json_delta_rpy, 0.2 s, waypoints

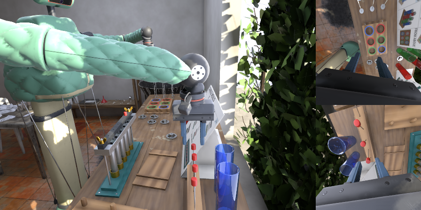R 891 -462 222, 0 0 -100, -99 -11 0, 41. L 464 433 369, 0 0 -100, 96 -27 0, 50. Camera 946 -962 510, -28 90 -32, 96 27 -7

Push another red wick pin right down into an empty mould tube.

{"right": {"position": {"x": 0.5, "y": 0.5, "z": -14.6}, "rotation": {"roll": 0.0, "pitch": -0.1, "yaw": 0.0}}, "left": {"position": {"x": 0.4, "y": -0.2, "z": -0.1}}}
